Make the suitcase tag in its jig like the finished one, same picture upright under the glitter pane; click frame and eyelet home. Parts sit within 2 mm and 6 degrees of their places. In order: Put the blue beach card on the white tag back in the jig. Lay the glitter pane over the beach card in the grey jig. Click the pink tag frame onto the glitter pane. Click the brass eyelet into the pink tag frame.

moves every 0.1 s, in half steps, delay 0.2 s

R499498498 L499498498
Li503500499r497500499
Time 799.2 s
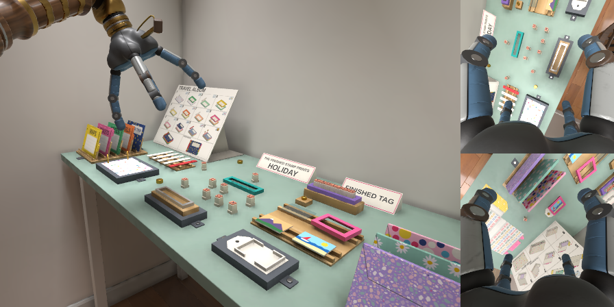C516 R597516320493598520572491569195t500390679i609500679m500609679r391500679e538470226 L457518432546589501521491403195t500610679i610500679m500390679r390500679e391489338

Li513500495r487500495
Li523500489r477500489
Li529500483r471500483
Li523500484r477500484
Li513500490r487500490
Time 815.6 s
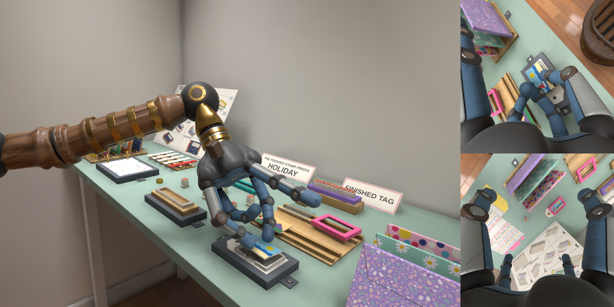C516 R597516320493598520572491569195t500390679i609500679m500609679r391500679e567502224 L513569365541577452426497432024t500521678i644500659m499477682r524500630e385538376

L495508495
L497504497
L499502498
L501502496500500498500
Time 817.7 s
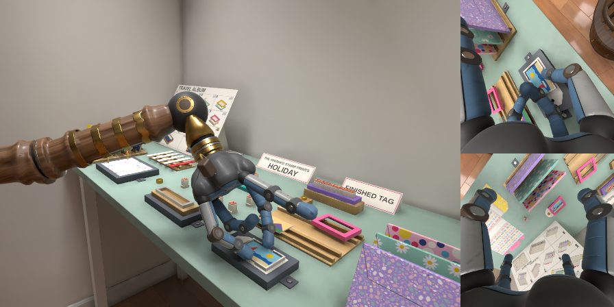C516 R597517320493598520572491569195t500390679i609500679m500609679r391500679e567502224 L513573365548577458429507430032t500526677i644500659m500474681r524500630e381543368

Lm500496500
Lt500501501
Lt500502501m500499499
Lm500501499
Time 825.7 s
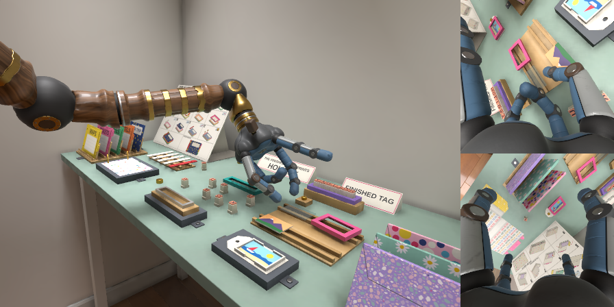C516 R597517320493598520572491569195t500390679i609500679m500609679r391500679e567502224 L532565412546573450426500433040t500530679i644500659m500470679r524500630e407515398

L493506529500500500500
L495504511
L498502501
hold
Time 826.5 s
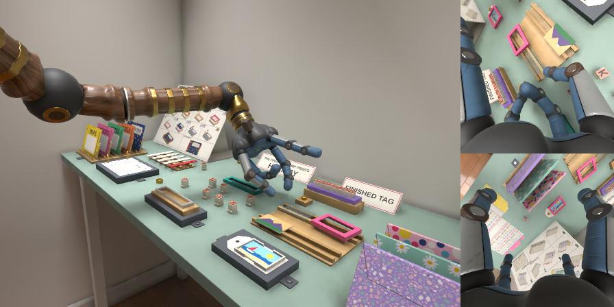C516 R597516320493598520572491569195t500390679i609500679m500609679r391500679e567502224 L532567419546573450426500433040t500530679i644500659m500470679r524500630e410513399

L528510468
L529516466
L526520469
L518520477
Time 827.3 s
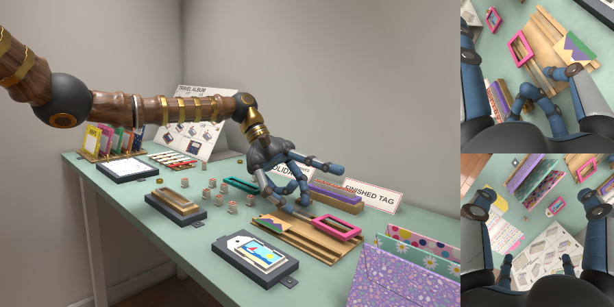C516 R597516320493598520572491569195t500390679i609500679m500609679r391500679e567502224 L540574409546573450426500433040t500530679i644500659m500470679r524500630e416515396

hold
Lt500494500m500504500
hold
Lt500493500
Lm500504500
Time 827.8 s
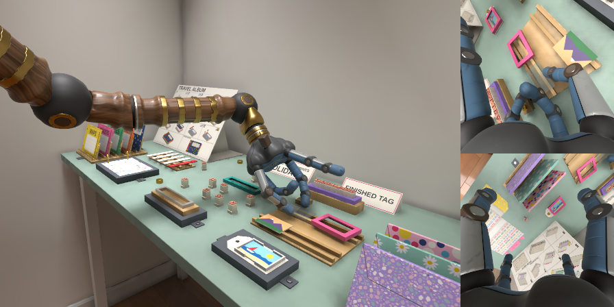C516 R597517320493598520572491569195t500390679i609500679m500609679r391500679e567502224 L540574409546573450426500433034t500526679i644500659m500472679r524500630e415515396

Lm500504500
hold
Lm499504500
Lt500500499m499504500
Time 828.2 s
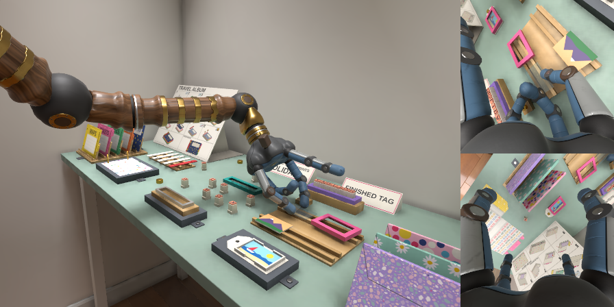C516 R597516320493598520572491569195t500390679i609500679m500609679r391500679e567502224 L540574409546573450426500433027t500522679i644500659m500476680r524500630e415515396

Lm498504500
Lt500501499m498504500
Lm498504500
Lm498505499
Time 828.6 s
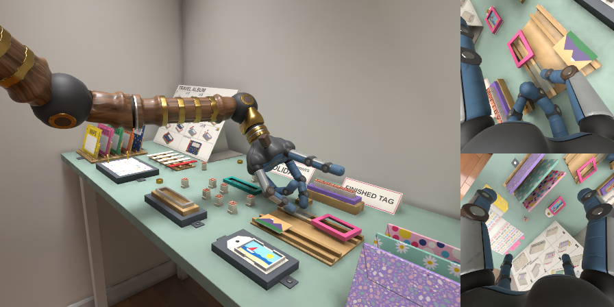C516 R597517320493598520572491569195t500390679i609500679m500609679r391500679e567502224 L540574409546573450426500433025t500523679i644500659m500478680r524500630e415515396

L499498498t500498500m498506498
L495490495t500496500m498508496
L491478488
L477466466
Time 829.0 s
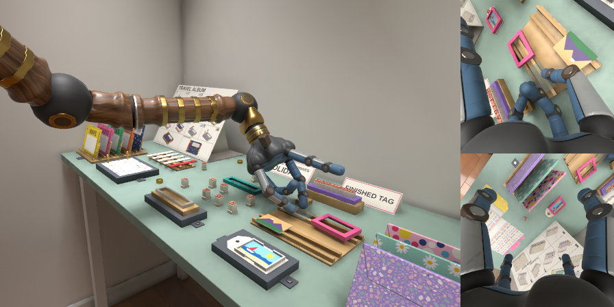C516 R597517320493598520572491569195t500390679i609500679m500609679r391500679e567502224 L540572409546573450426500433024t500524680i644500659m498481681r524500630e415515396

L464462442t500496498m503503498e452522493
L455468428500500502500t500494496m504503498e447528488
L452476423t500493495m505504498e452532478
L451486419499502504500t500493495m504506497e455536471
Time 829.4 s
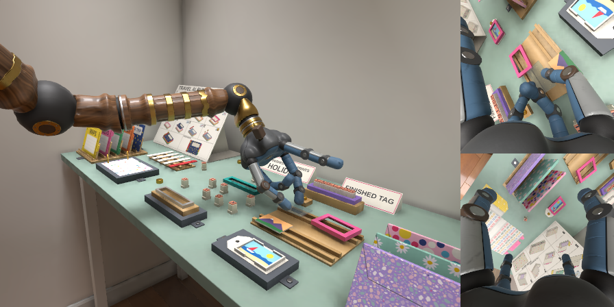C516 R596516320493598520572491569195t500390679i609500679m500609679r391500679e567502224 L532565396546574451426500432024t500523679i644500659m501479681r524500630e404520394

L449492418t500493496m501509496e458536470
L449498418499502504500t500494498m497509496e459536466
L449502418499502504500e464536461
L453508421499502504500e467536457
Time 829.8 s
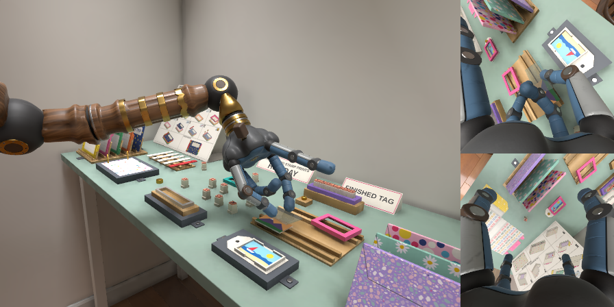C516 R597517320493598520572492569195t500390679i609500679m500609679r391500679e567502224 L523564381544575451426499432024t500521677i644500659m503477682r524500630e393529387

L457516428499502504500e472532461
L471520450499502504500
L484520474
L492512490
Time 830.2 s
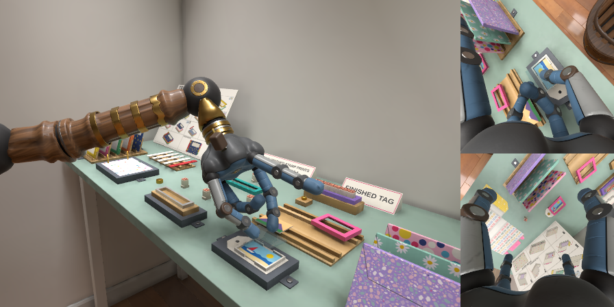C516 R597516320493598520572491569195t500390679i609500679m500609679r391500679e567502224 L514567366542576451426498433024t500521678i644500659m500477682r524500630e385537377

L495504497500502502500
hold
hold
L494506499506494501500
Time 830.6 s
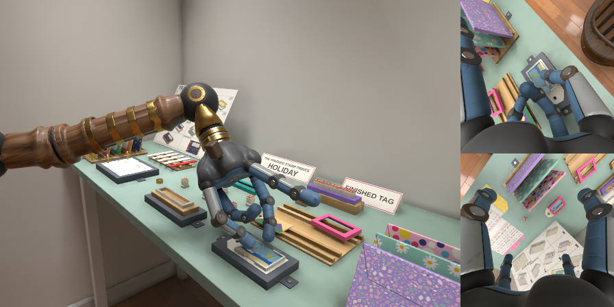C516 R597517320493598520572491569195t500390679i609500679m500609679r391500679e567502224 L513569365541577451426497433024t500521678i644500659m500477682r524500630e385537376

L490512498510488502500
L492510498506490501500
L497506497
L500502498
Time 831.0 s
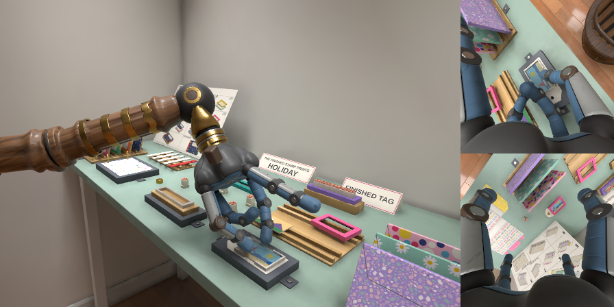C516 R597516320493598520572491569195t500390679i609500679m500609679r391500679e567502224 L512571365543579456430499429024t500521678i644500659m500477682r524500630e383539373

L501500496
L499502498497500497500
L496502501494498492500
L499502504495498495500
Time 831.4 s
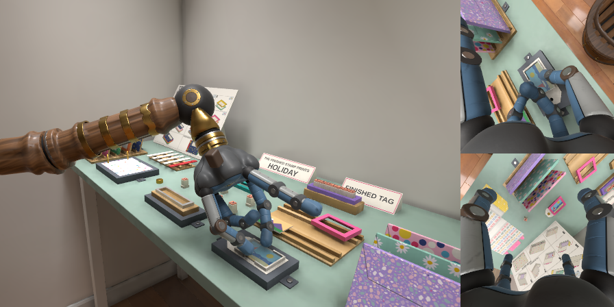C516 R597517320493598520572491569195t500390679i609500679m500609679r391500679e567502224 L513571365544578455430499429024t500521678i644500659m500477682r524500630e383540372

L501500504499500498500
L498502501504500493500
L495504497509500490500
L495502497508500494500
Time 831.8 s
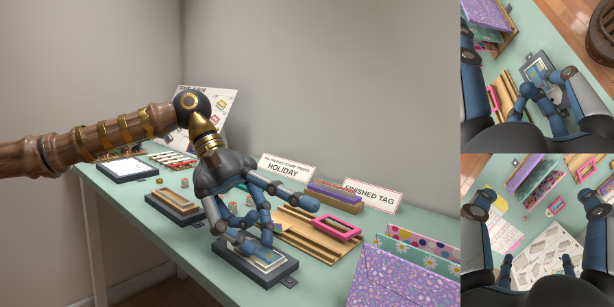C516 R597517320493598520572491569195t500390679i609500679m500609679r391500679e567502224 L513572365547576455430501428024t500521678i644500659m501477682r524500630e381542369

hold
hold
hold
hold
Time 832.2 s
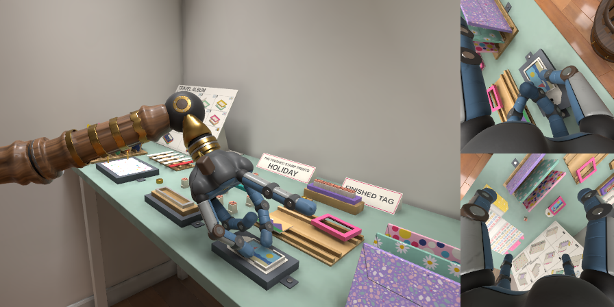C516 R597516320493598520572491569195t500390679i609500679m500609679r391500679e567502224 L513572365550576457430505428024t500521678i644500659m501477682r524500630e380543367

Lt500505499m500496500
hold
hold
Lt500506499m500496500
Lt500508501m500496500
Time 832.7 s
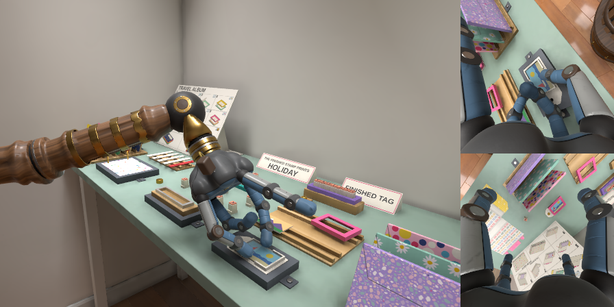C516 R597517320493598520572491569195t500390679i609500679m500609679r391500679e567502224 L513572365549576457430505428030t500525677i644500659m501475681r524500630e380543367

Lt500508502m499496500
Lm499496500
Lm499496500
Lm500496500
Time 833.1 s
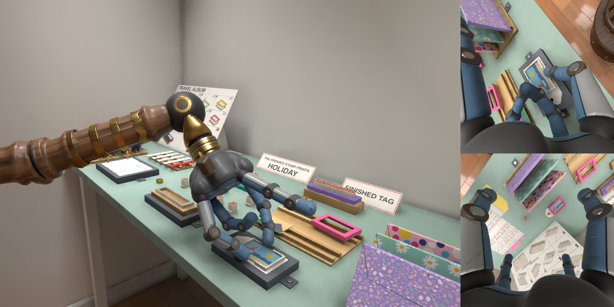C516 R597516320493598520572491569195t500390679i609500679m500609679r391500679e567502224 L513572365549576457430505428044t500534678i644500659m500470681r524500630e380543367

Lm500496499
Lm500496499
Lm500496499
L498496500m500499499
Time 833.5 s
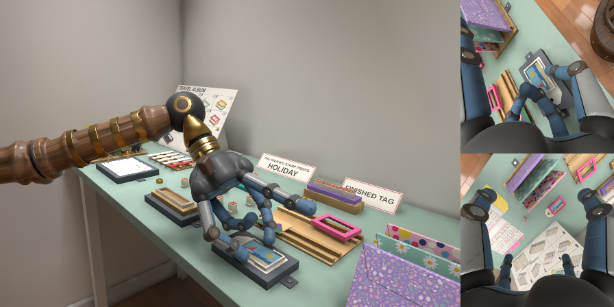C516 R597517320493598520572491569195t500390679i609500679m500609679r391500679e567502224 L513572365549576457430505428048t500534679i644500659m500466681r524500630e380543367

L503484505
L511470513m500501499
L533464536500502500500e533464559
L553462562498504500500e555446583
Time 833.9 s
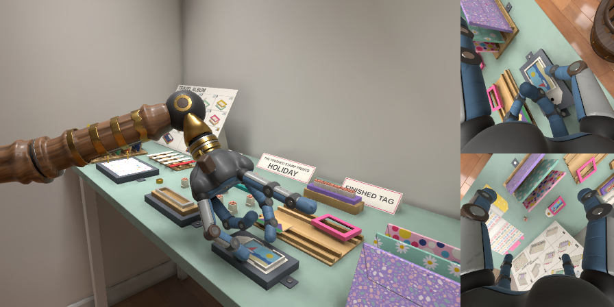C516 R597516320493598520572491569195t500390679i609500679m500609679r391500679e567502224 L513570366549576457430505428050t500534679i644500659m500464680r524500630e381541370

L567468575496506499500e570436586
L572480578496510499500e581432576
L574488579496510499500e589430566
L572494578498510500500e594432553
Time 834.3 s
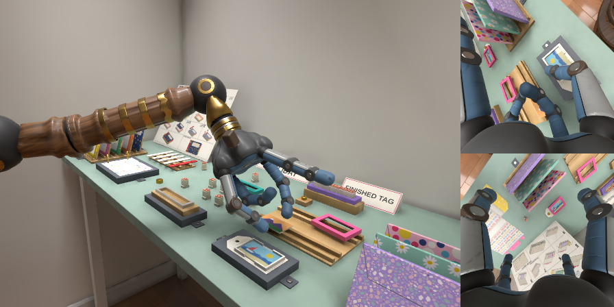C516 R597517320493598520572491569195t500390679i609500679m500609679r391500679e567502224 L526563379547575454427503431050t500534679i644500659m500465679r524500630e396528388

L567500575498510500500e596434539
L564506570498508500500e598436527
L549512555499508498500e585446516
L531516536499508498500
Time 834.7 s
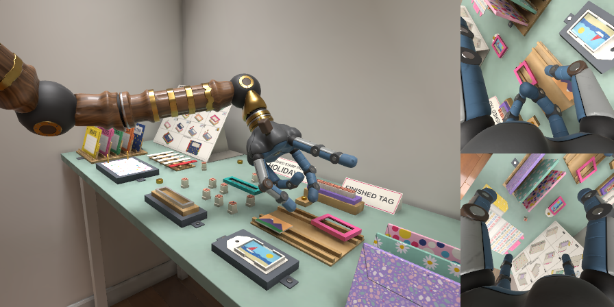C516 R597516320493598520572491569195t500390679i609500679m500609679r391500679e567502224 L542563396542574447421500438050t500534679i644500659m500465679r524500630e417513397

L512512519
hold
L498500501
L496500499500500500500
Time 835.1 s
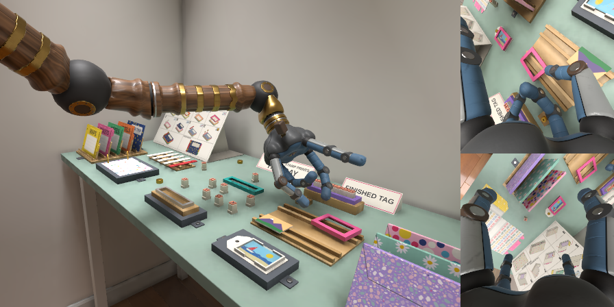C516 R597517320493598520572491569195t500390679i609500679m500609679r391500679e567502224 L549566402540573444419500442050t500534679i644500659m500465679r524500630e425508397

hold
L498498500
L501500494
L507500487
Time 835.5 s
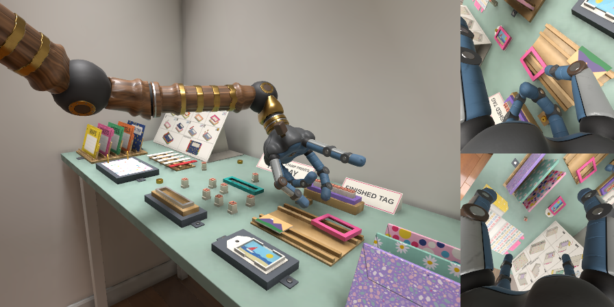C516 R597517320493598520572491569195t500390679i609500679m500609679r391500679e567502224 L548566402540573444419500442050t500534679i644500659m500465679r524500630e425508397

L514504475
L522508466
L525514463
L525520465
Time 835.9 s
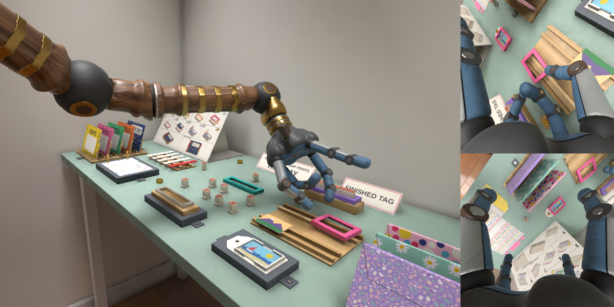C516 R597516320493598520572491569195t500390679i609500679m500609679r391500679e567502224 L552567398540573444419500442050t500534679i644500659m500465679r524500630e428509395

L517522473
L508518481
L502510492
hold
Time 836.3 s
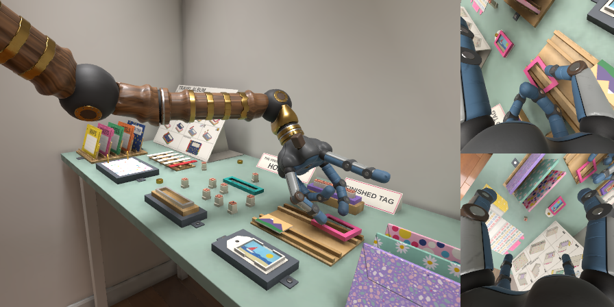C516 R597517320493598520572491569195t500390679i609500679m500609679r391500679e567502224 L556572392539573444419500442050t500534679i644500659m500465679r524500630e431511392

hold
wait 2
Lt500495500m500504500
hold
hold
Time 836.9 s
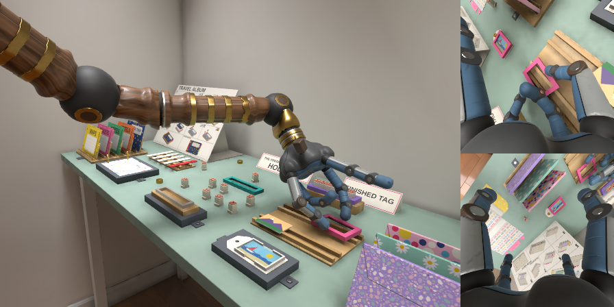C516 R597517320493598520572491569195t500390679i609500679m500609679r391500679e567502224 L557572391540573444419500442048t500534679i644500659m500466679r524500630e431511392

Lm500504500
Lt500498500
Lm500504500
Lm499504500
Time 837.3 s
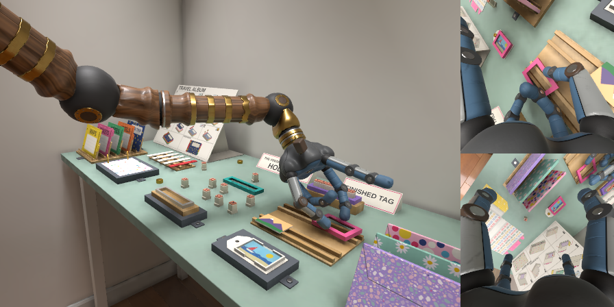C516 R597517320493598520572491569195t500390679i609500679m500609679r391500679e567502224 L557572391540573444419500442040t500529679i644500659m500470679r524500630e431511392

Lm499504500
Lt500501500m498504500
Lt500502500m498504500
Lm497505499
Lm497507498
L497498497
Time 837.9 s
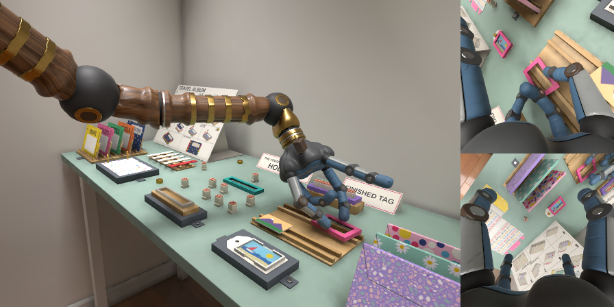C516 R597517320493598520572491569195t500390679i609500679m500609679r391500679e567502224 L557572391540573444419500442038t500531679i644500659m500473680r524500630e431511392

L493490496t500497499m500501498
L485478492t500494498m501499499
L468466480t500492497m503498499e464506512
L446462467500498502500t500491497m503501498
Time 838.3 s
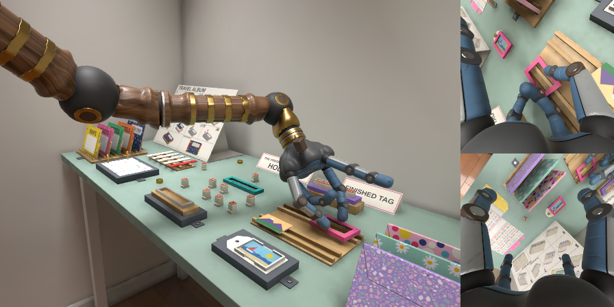C516 R597517320493598520572491569195t500390679i609500679m500609679r391500679e567502224 L556571391540573444419500442038t500532680i644500659m499474680r524500630e429512393

L430468459499496504500m502505498
L423478453499496504500t500496499m500508497
L421486451497496503500
L423492451497496503500e431538480
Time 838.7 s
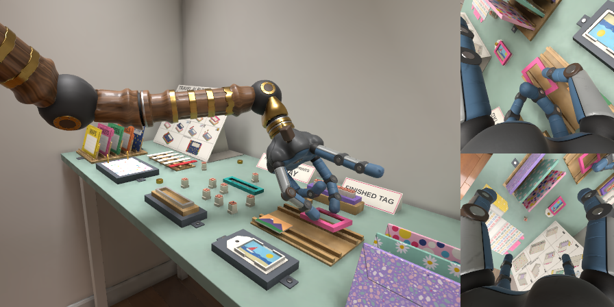C516 R597516320493598520572491569195t500390679i609500679m500609679r391500679e567502224 L544564384540574446420499440038t500527678i644500659m502469681r524500630e413519393

L423498451497496503500e434536476
L421504451499496506500e436540466
L423510451499496506500e442540460
L432516457497496505500e448536459
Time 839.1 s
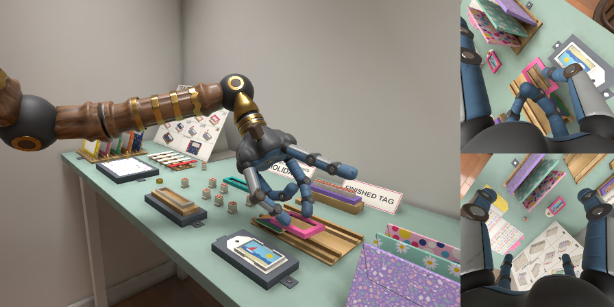C516 R597517320493598520572491569195t500390679i609500679m500609679r391500679e567502224 L525563372541575448423497436038t500528679i644500659m501470680r524500630e396529386

L453520471497496505500
L475520484499498504500
L489512493
L494504499500500502500
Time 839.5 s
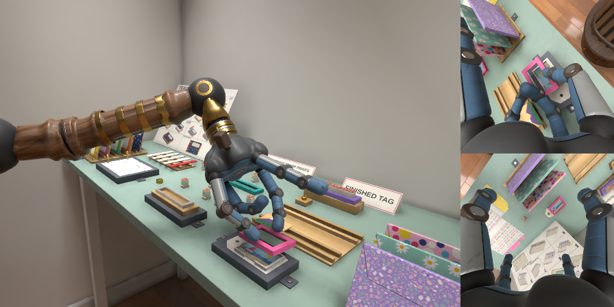C516 R596516320493598520572491569195t500390679i609500679m500609679r391500679e567502224 L515567366541576449426495433038t500528679i644500659m501470680r524500630e387536378

hold
hold
L497502497507498506500
L495508495512494511500
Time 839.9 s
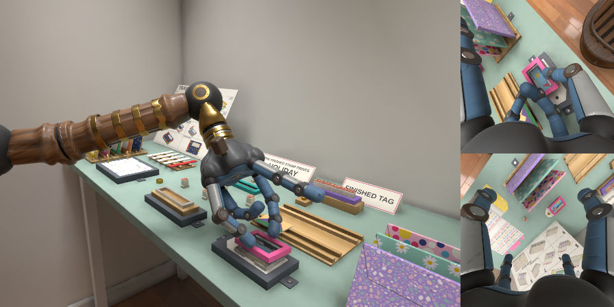C516 R597517320493598520572491569195t500390679i609500679m500609679r391500679e567502224 L514568366540576449426494433038t500528679i644500659m501470680r524500630e387536378

L495508495508496508500
L497504497503498503500
L496502501
L495500503
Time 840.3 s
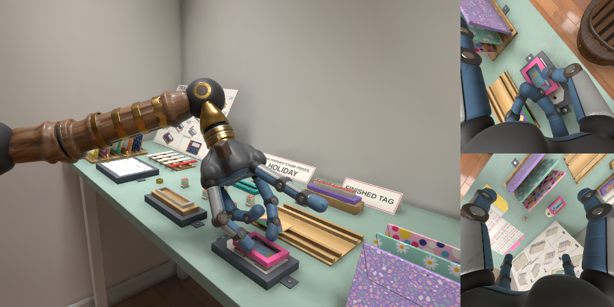C516 R597517320493598520572491569195t500390679i609500679m500609679r391500679e567502224 L514569365537581454428494431038t500528679i644500659m501470680r524500630e387535379

L495500503497500495500
L495502503494500492500
L494502501
L495502497
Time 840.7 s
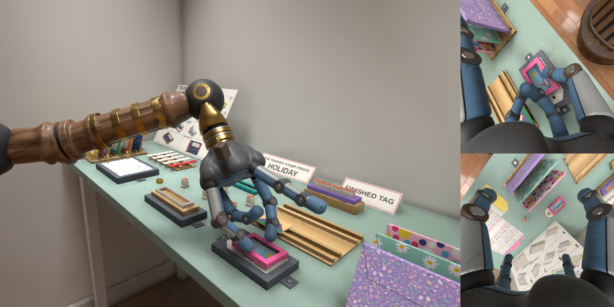C516 R597517320493598520572491569195t500390679i609500679m500609679r391500679e567502224 L513570366539579453428494431038t500528679i644500659m501470680r524500630e386537377

L495502495505500495500
L495504497508500492500
L494502499506500493500
hold
